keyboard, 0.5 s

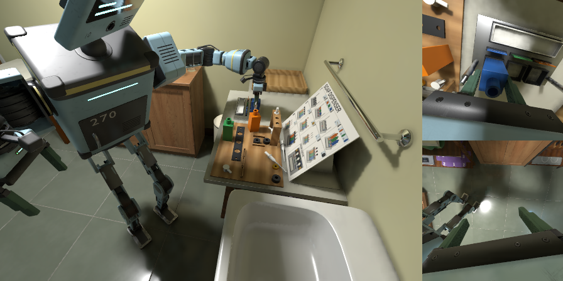R -374 360 275, 16 99 2, 8 1 -100, 110. L 248 561 1009, 1 100 0, 20 0 98, 51. Base. Camera 657, -1 64 77, 100 1 0

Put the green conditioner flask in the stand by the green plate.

L> a7 f1 w2 z5
